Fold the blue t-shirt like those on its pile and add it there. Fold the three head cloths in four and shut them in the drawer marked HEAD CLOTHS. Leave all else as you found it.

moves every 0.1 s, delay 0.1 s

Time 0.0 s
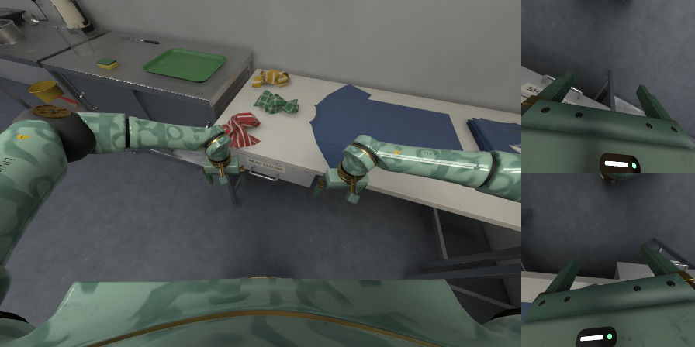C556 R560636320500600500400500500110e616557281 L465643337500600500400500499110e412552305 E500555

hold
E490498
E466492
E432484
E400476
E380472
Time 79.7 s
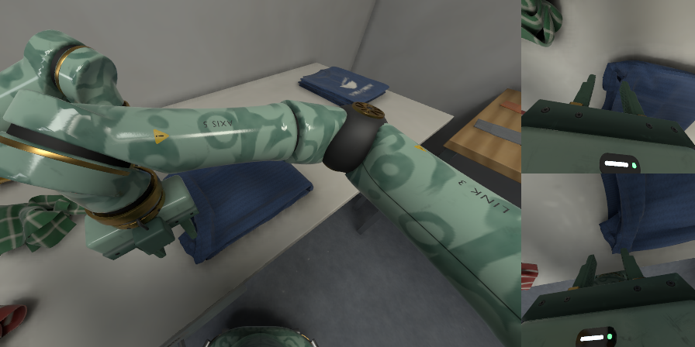C550 R461580277500600500582500557059e528539298 L432580317500600500582500557066e377544276 E500550

R504509503501500498500 L505509502501500498500
R505513505502500497500 L507513503502500497500
R506515506503500497500 L507515503502500496500
R507515506503500497500 L507515503502500496500
R506513505502500498500 L507513503502500497500
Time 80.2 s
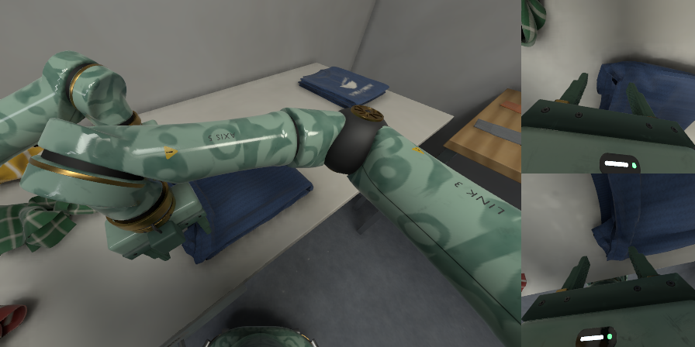C550 R464587280505600504582494557070e529541299 L435587319505600503582494557070e377549275 E500550

R505511503501500498500 L506510502502500498500
R503506502 L504506501
R501502501
R500500500501500500500
hold
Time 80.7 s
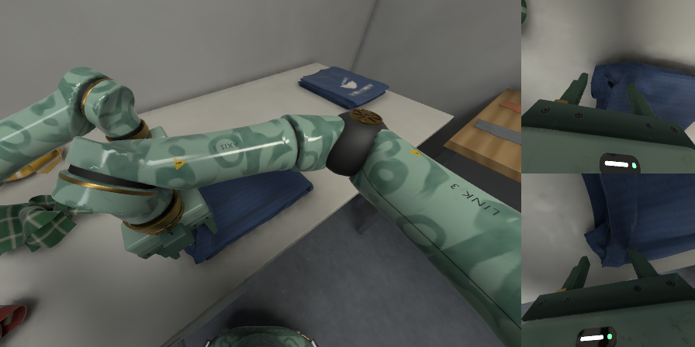C550 R465590281507600505582492557070e530542299 L437590320507600505582492557070e377552275 E500550

hold
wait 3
R500501499 L500501500
R501508499 L501508499
R501516500 L501517498
R500517500 L501518498
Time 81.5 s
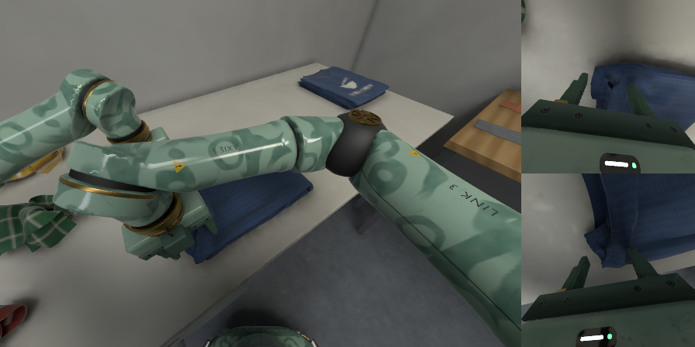C550 R465592281507600506582491557070e530544299 L437592320507600505582492557070e377553274 E500550

R500514500 L501514499
R500508499 L501508500
R501505499 L500505500
R501504500 L500504499
hold
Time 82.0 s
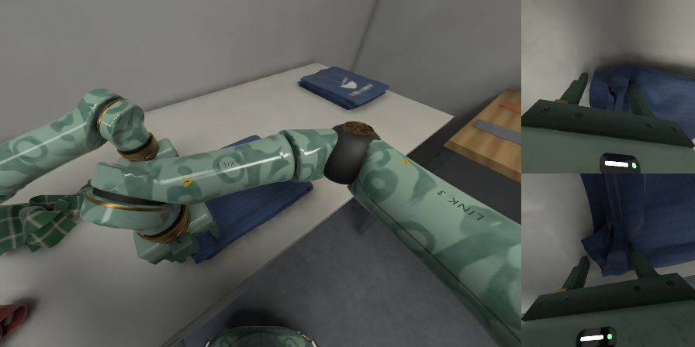C550 R465598281507600506582491557070e530547299 L437598320507600505582491557070e377556274 E500550

hold
hold
L500503500
hold
hold
R500503500
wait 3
R501502500499500501497 L500503499499500500497
hold
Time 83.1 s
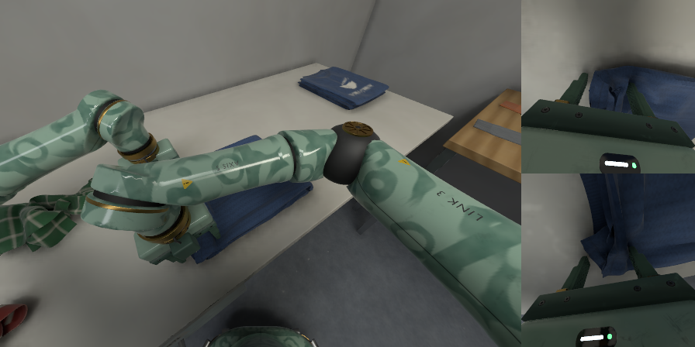C550 R465598282507600506582490557070e530547299 L437598320507600505581491557069e377556274 E500550

R500503500499500501497 L500504499499500501497
L500503499
R499502499499500500497 L500503499499500501497
hold
R500503499499500501497 L499504499499500500497
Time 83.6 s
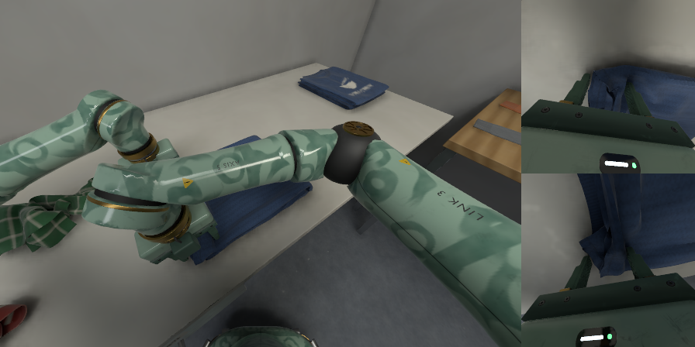C550 R465598282508600506582490557063e530546298 L437598320508600506581491557062e377556274 E500550

hold
R499502500499500501497 L499503499499500501497
hold
R499503499500500501497 L499504499499500501497
hold
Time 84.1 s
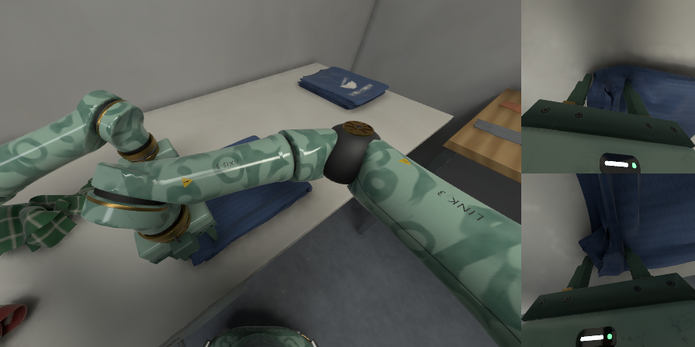C550 R465598282508600506582491557055e530546299 L438598320508599506582490557055e377556273 E500550

R500503499499500501497 L499504498499500501497
hold
R499502499499500501497 L498504499498500501497
R499503499
R499503500499500501497 L499504499499500501497
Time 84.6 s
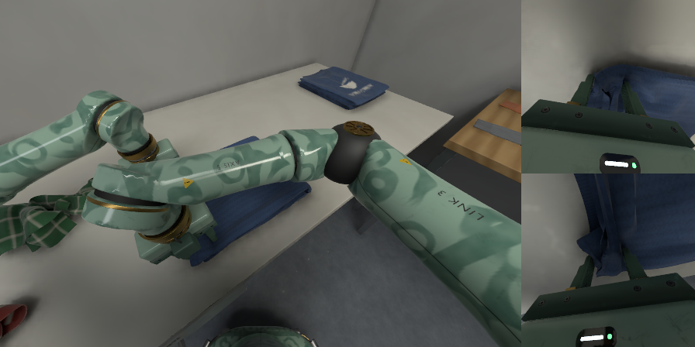C550 R465598282507600506582491557050e530546299 L437598320508599506582490557050e377556273 E500550

hold
R499503500499500501497 L498504498499499501497
hold
R499503499499500500497 L499504499498500501497
hold
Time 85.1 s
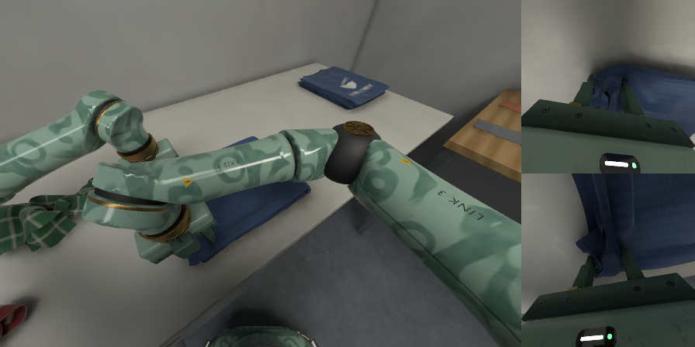C550 R465598282507600506582491557043e530546299 L437598320508599506581490557043e377556273 E500550

R499503499500500501497 L499504499499500501497
hold
R500503500499500501497 L498504499499500501497
hold
R499503499499500500497 L498504499498500501497
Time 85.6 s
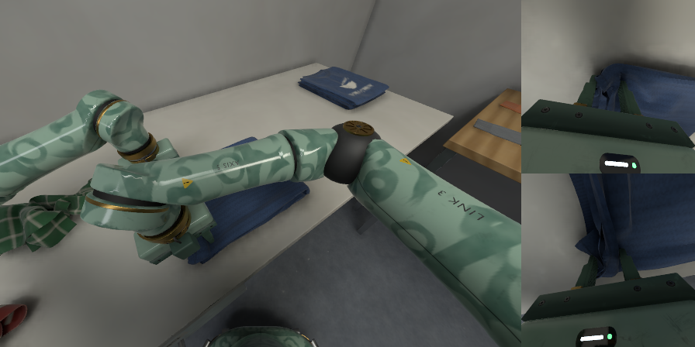C550 R465598282507600506582491557038e530546299 L438598320508599506582490557038e377556273 E500550

hold
R499503499499500501497 L499504499499499501497
hold
R500503500499500501497 L499504498499500501497
hold
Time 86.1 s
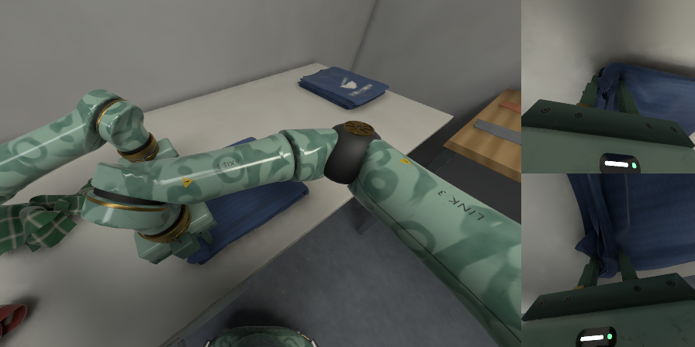C550 R465598282507600506582491557031e530546299 L438597320508600506581490557031e377556274 E500550

R499503499500500500497 L499504499499500501497
L499504499
R499503499499500501497 L498504499499500500497
R500503500499500501500
R500503500499500500497 L499504499499500501497
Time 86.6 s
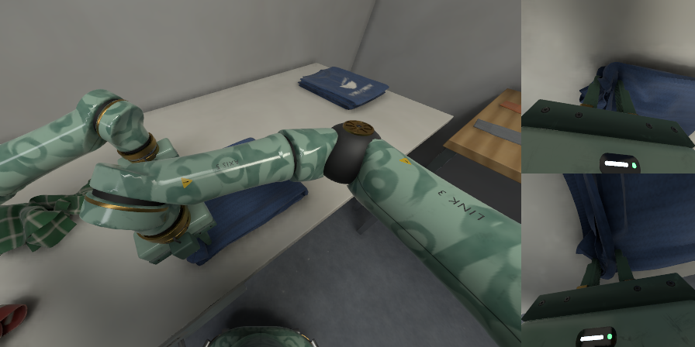C550 R465597282507600506582491557026e530546299 L437597320508599506582490557026e377556273 E500550

hold
R499503499500500501497 L499504499499500501497
hold
R499503499499500500497 L499504499498499501497
R499503500499500500500
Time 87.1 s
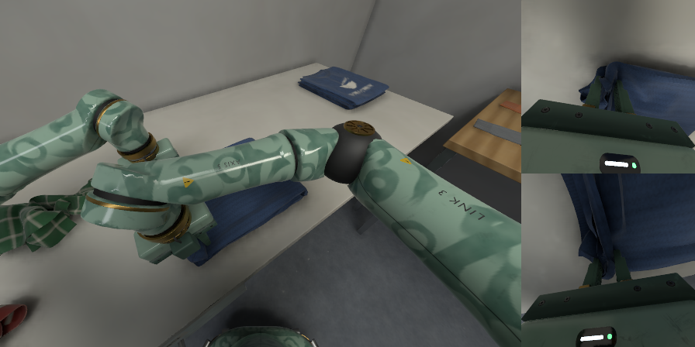C550 R465597282507600506582491557019e530546299 L438597320508600506582490557021e377556274 E500550

R499503500499500500497 L498504499499500500497
hold
R499503499500500501497
hold
R500503499499500500497
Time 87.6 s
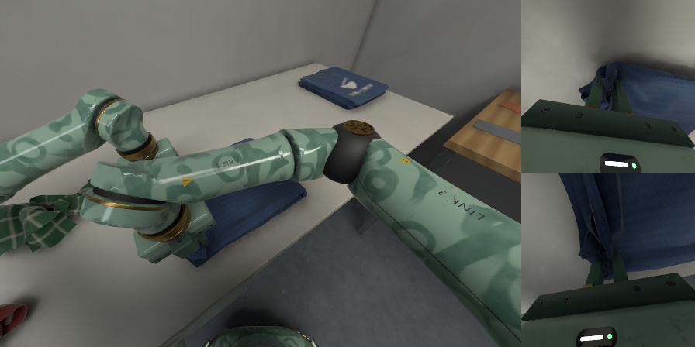C550 R465597282507600506582491557015e530546299 L437597320508600506582490557019e377556273 E500550

R500503499499500500500 L499503499499500501497
R500503499500500500497
L499504500
L499504500500500500497
hold
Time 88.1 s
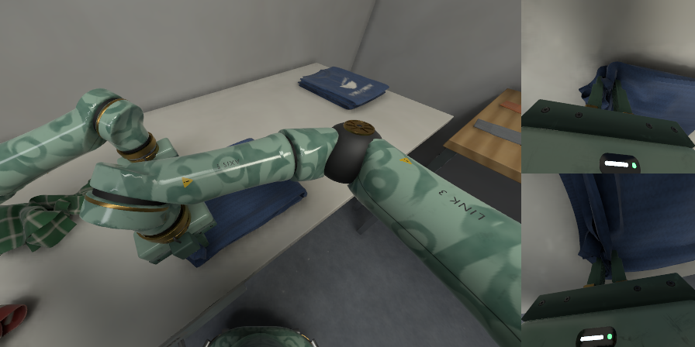C550 R465597282507600506582491557011e530546299 L437597320508600505582491557016e377556274 E500550

L499504499499500501500
hold
hold
hold
R499503500499500500494 L499504500499500500492
R499503500499500500494 L499504500499500500492
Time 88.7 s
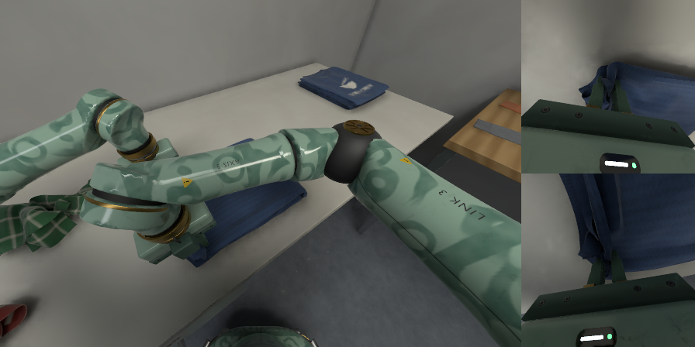C550 R465597282507600506582491557012e530546299 L437597320508600505582491557016e377556274 E500550

L499504499499500500495
hold
L499504500500500501500
hold
hold
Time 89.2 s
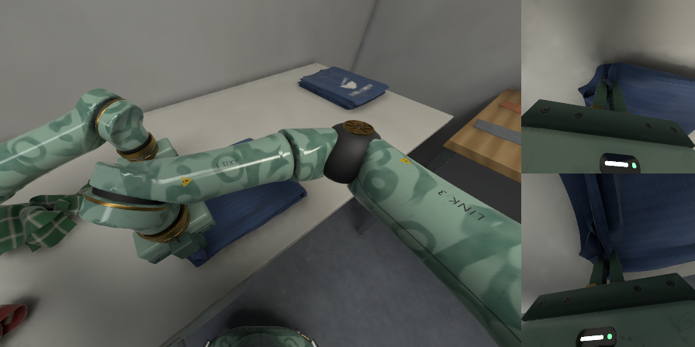C550 R465597282507600506582491557007e530546299 L437597320508600506582491557007e377556274 E500550

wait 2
R501500500 L500500500
R501496500 L500496500
R501491501 L501492501
R502486501 L502486501
R502484501 L502484501499500500500
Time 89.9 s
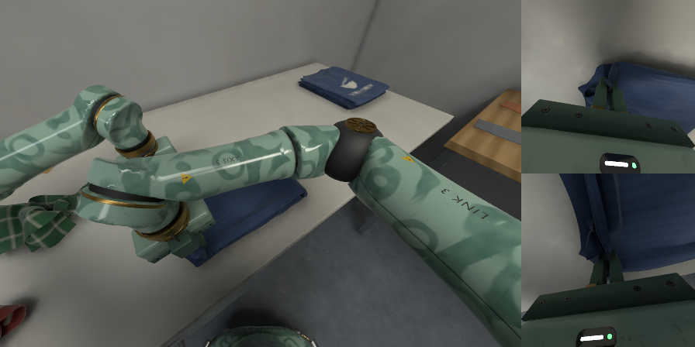C550 R465595282507600505582491557006e531543299 L438595320507600505582491557007e378554274 E500550

R501484500499500501500 L502484501
R501487500 L501487500
R501490500 L501491500
L500495500
L500498500
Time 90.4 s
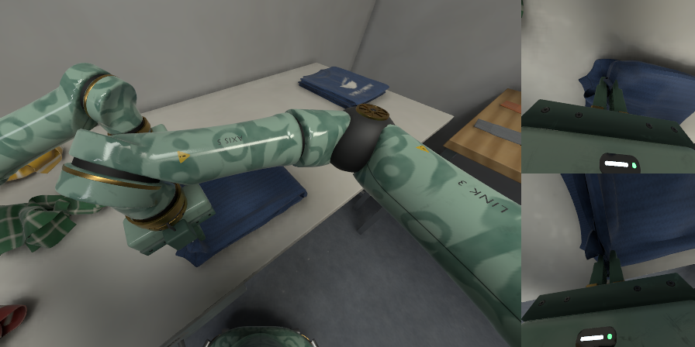C550 R466588282506600505582492557006e531540299 L438588320507600504582492557007e378551276 E500550

hold
hold
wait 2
R500503499 L500503499500500501500
R500506499 L499507499
R499510498 L499511498500500501500
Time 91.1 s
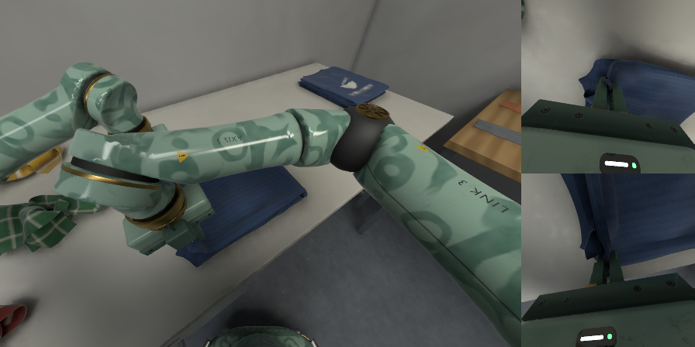C550 R466589282507600505582492557006e531541299 L438589320506600504582492557007e378551276 E500550

R498513498500499501500 L499512498
R498511498 L499511498500500501500
R499508499 L499508499
R499504499 L500504499
R500501499
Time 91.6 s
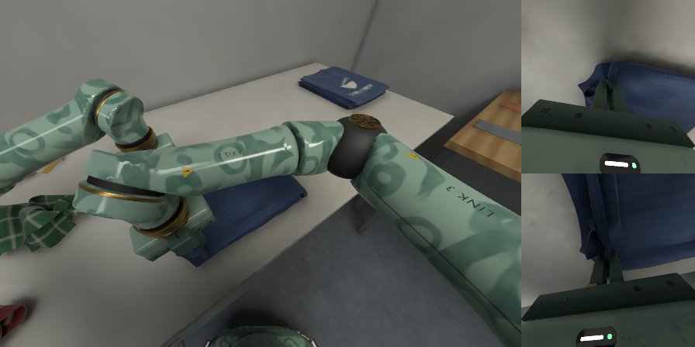C550 R465594281506600505581493558006e531544299 L438594320505600504582493557007e378553275 E500550

R500500499
hold
hold
R500499500500500500536 L500500500500500500536
hold
hold
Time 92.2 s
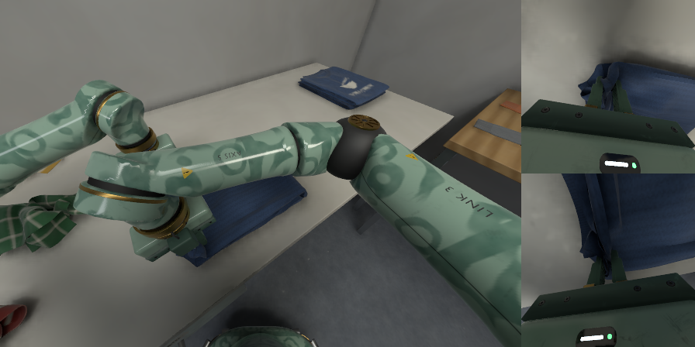C550 R465594281506600505581493558041e531544299 L438595320505600504582493557043e378554275 E500550

L500499499
hold
hold
hold
hold
hold
hold
hold
hold
hold
hold
hold
hold
R500500499
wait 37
R501502499 L500502500
R501506500 L500507500
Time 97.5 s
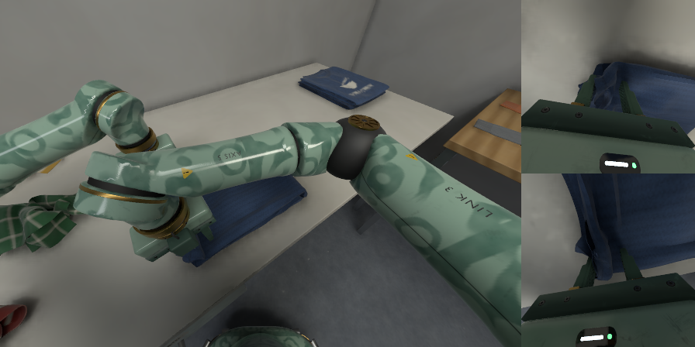C550 R465594281506600505581493558042e531544299 L438594320505600504582493557043e378554275 E500550

R500509500 L501509499
R500508500 L501508499
R500506499500500500497 L500506499
R501505500500500500509 L500505499
R500504500
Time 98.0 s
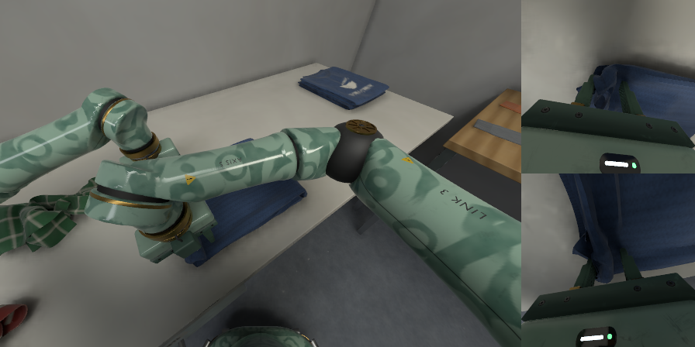C550 R465598282506600505581492558040e531546299 L438598320506600505582493557043e378555275 E500550

L500504499
R500503500
hold
L500503499
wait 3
R500503500500500499500 L500504499500500499500
R500504500502500497500 L500505499502500496500
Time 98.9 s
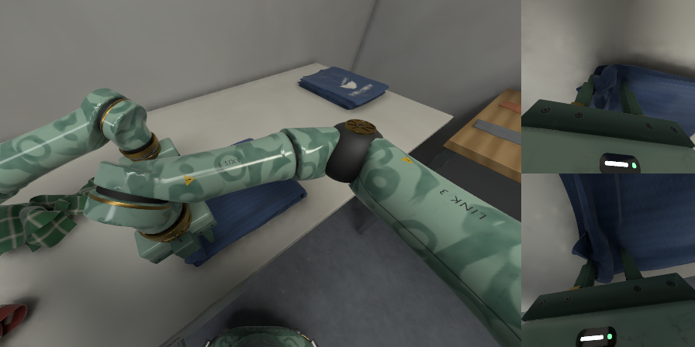C550 R465598281507600505581491558041e530546299 L438597320506600506582491557042e377555274 E500550

R500504500502500497500 L500505499503500495500
hold
hold
L500504499
R500503500
hold
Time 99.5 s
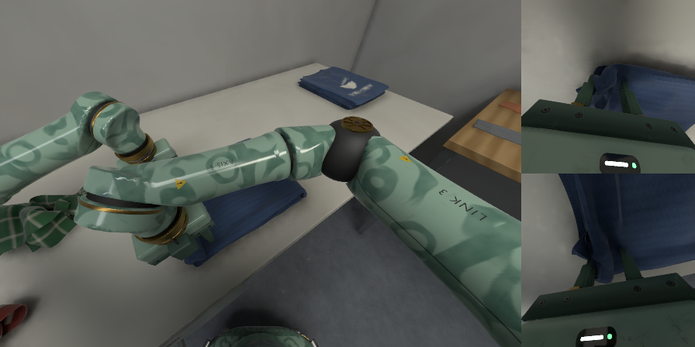C550 R465598281509599507581488557041e529544298 L438597320511599509581486557042e376556272 E500550

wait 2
R500503500501500498490 L500504499500500499490
R500503500502500497500 L500504499501500497500
R500503500502500497497 L500504499502500497497
hold
R501504500 L500504500
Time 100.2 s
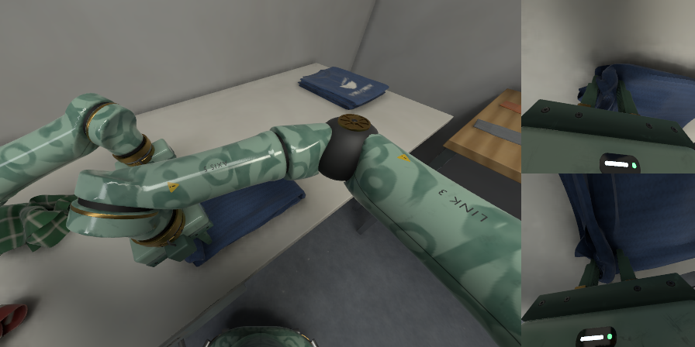C550 R465598282513599510581484557030e527543298 L438597320514598511581483556031e375557270 E500550

hold
hold
hold
R501504500501500498490 L500504500500500498490
R501503500502500496500 L500504500502500496500
R500503500503500495500 L499504500503500496497
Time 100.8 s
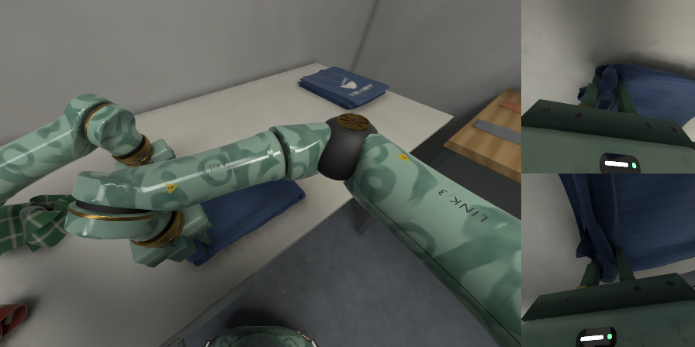C550 R465598281514598511580482557021e525542297 L438597320515598511580481556022e374558269 E500550

hold
L500505500500500499500
hold
hold
R501504501500500499490 L500504500500500500490
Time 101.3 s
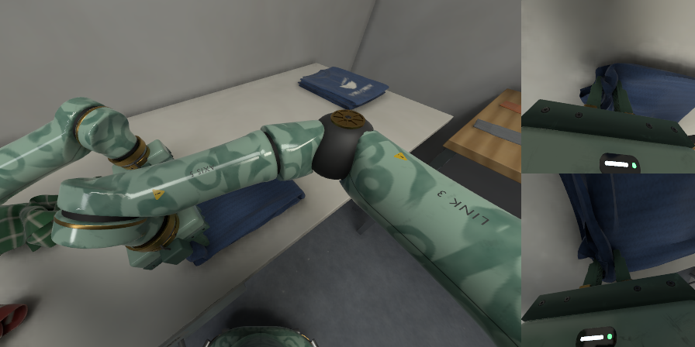C550 R465597281517598513580479556020e524541297 L438597320518597513580477556019e373558267 E500550

R501504501500500499490 L500504500500500500490
R501503501500500499491 L500504500499499500494
R501503501500500500494 L500504500499499500494
R501503501500500500494
R500503500
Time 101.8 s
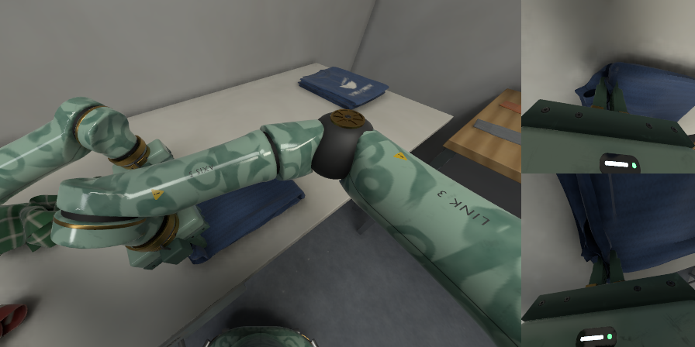C550 R465597281517598513580478556007e524541297 L438597320519597514579477556007e373558267 E500550

hold
hold
hold
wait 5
R500499501499500500500 L499501500499500501500
R501495501499500501500 L500496500
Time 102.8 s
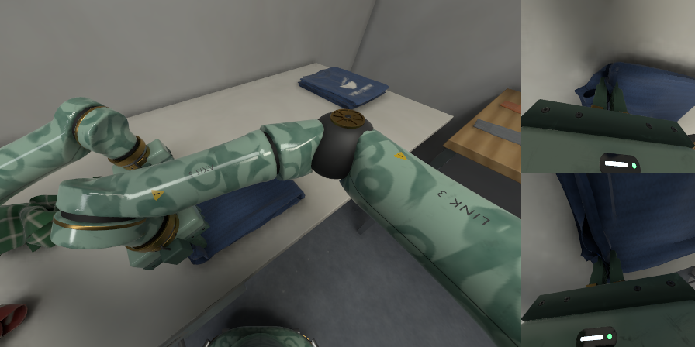C550 R465597281518598513580478556007e524540296 L438597320519597514579477556007e373558267 E500550

R502489501498501502500 L500490501498501502500
R502483501 L501484501498501503500
R502479501499500501500 L502480501498500503500
R501480501499500502500 L502480500498500502500
R501484500 L501484500498500502500
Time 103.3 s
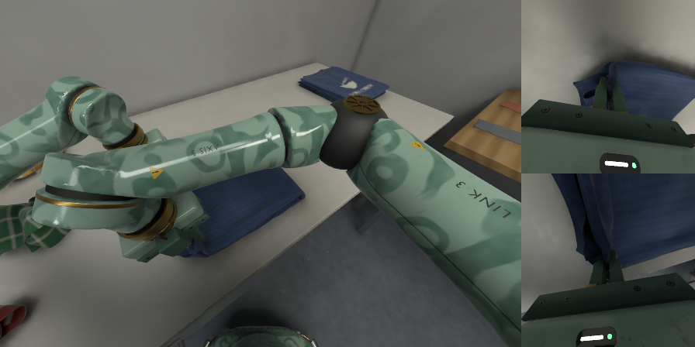C550 R466588282515598510581482556007e527536297 L438589320515598510581482556007e375553272 E500550

R501489501499500501500 L501489501
R501494500499500500500 L501494500
hold
hold
hold
hold
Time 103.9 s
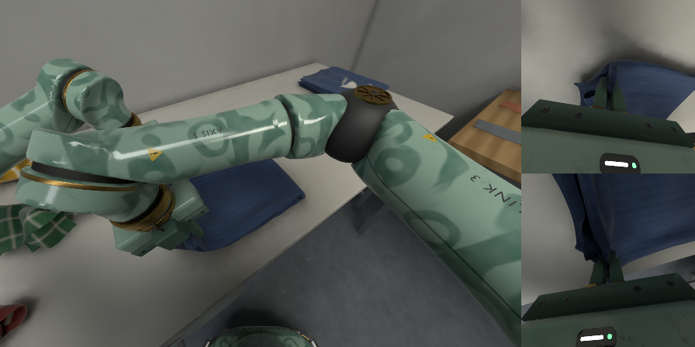C550 R466585282514599509581483556007e527534298 L439586321514599509581483557007e376552273 E500550

R502492501501500499500 L502492501501501499500
R504483503502500498500 L505482503501501498500
R508473505503500497500 L508472506502500497500
R511467507503500496500 L511466508503500496500
R513464508503500495500 L514463509504500495500
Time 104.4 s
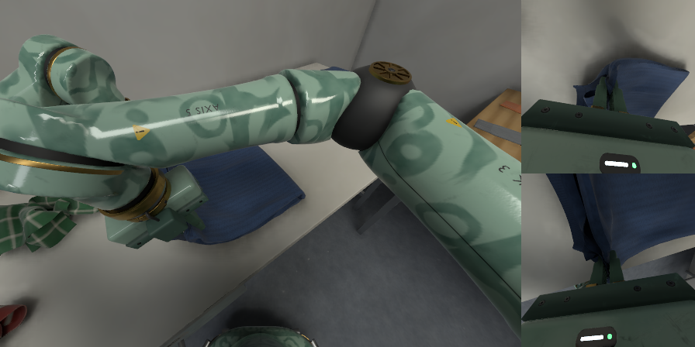C550 R469575284518597513580478556007e528524297 L442575323518598512580478555007e378548276 E500550

R514464509504500495500e507469495 L515464510504500495500
R516465511504500495500e509469494 L517465511504500495500
R518466512504500495500e511470494 L519465512504500495500
R519467513504500495500 L521467513503500495500
R521469514503500494500 L522469515503500495500
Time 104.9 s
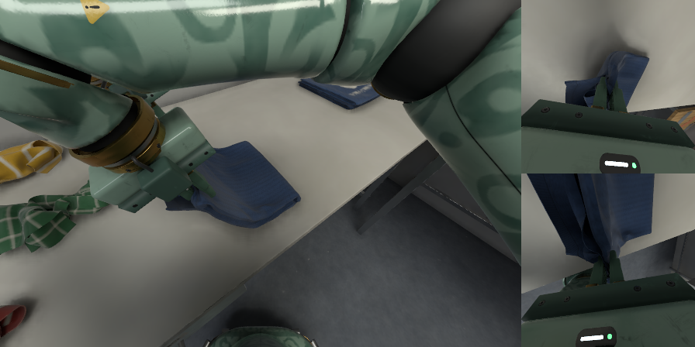C550 R478556290527594520577467554007e534507293 L451556329527594518578467554007e385541284 E500550

R523470515503500494500 L523469516504500495500
R524471516504500495500 L524471516504500495500
R524471517504500495500 L524472516504500495500
R524472517504500495500 L524472517504500495500
R525472516504500494500 L524472516505499494500
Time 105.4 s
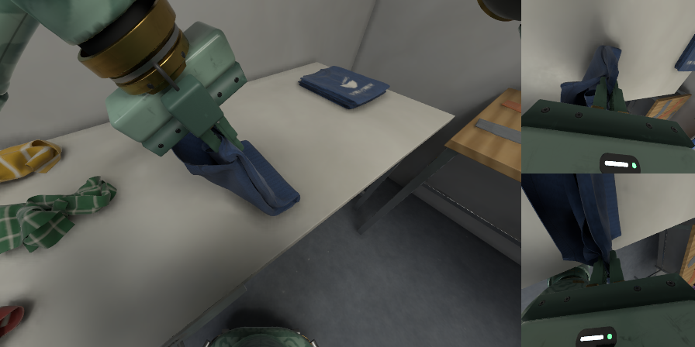C550 R491540299535590525574457552007e543492287 L464541338535590524574457551007e396533292 E500550

R525472516504499495500 L524472516505499495500
R525472517504498495500 L524473516504498495500
R525473517503498495500 L525473517503497496500
R525473517503498496500 L524473518503497496500
R525473517504497496500 L524473518504497496500
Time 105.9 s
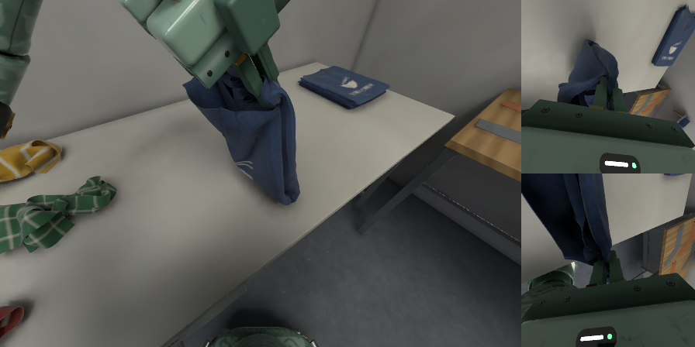C550 R504526308542585531568448551007e552481279 L477526348541586531569448551006e409525297 E500550

R527474517504497496500 L523474515504497495500
R527476517504497495500 L522476511504497495500
R527480516504494496500e519492492 L518479506504494496500
R525483515503492497500e523496495 L514483500504491497500
R524486513502489498500 L510486495503489498500
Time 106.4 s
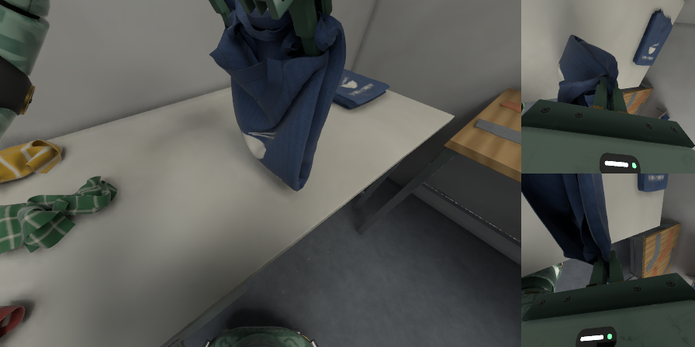C550 R518515318544581540560441554007e563476274 L487515353544580540560441554006e419519299 E500550

R521489511502487498500 L507489493502487498500
R519490510502487498500 L505490492502487499500
R519490509502487499500 L505490491502487499500
R519491508502486499500 L505491490501487499500
R518493508501486499500 L506493490501486499500e502484495
